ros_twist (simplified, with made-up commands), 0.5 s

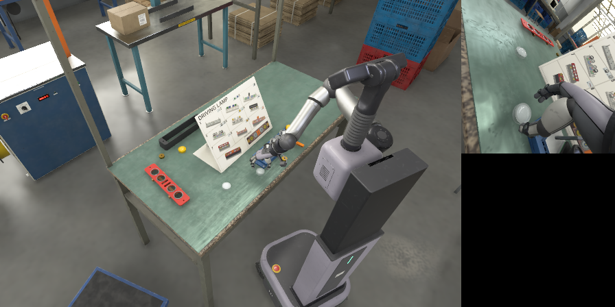R 336 154 843, 0 0 -100, 62 79 0, 53, tips 12 7 105, 20 72 105, 6 72 105, -8 34 55. Base. Camera -415 685 1915, 61 -30 -74, -43 -90 1

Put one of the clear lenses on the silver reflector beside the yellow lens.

twist: {linear: {x: -0.002, y: -0.002, z: -0.050}, angular: {x: 0.00, y: 0.00, z: 0.00}}
gripper: {position: 0.053}
thumb: {thumb_x: 0.000, thumb_y: 0.000, thumb_z: 0.000}
index: {index_x: 0.000, index_y: 0.000, index_z: 0.000}
middle: {middle_x: 0.000, middle_y: 0.000, middle_z: 0.000}
ring: {ring_x: 0.000, ring_y: 0.000, ring_z: 0.000}
cmd_vel: {linear: {x: 0.000, y: 0.000}, angular: {z: 0.000}}
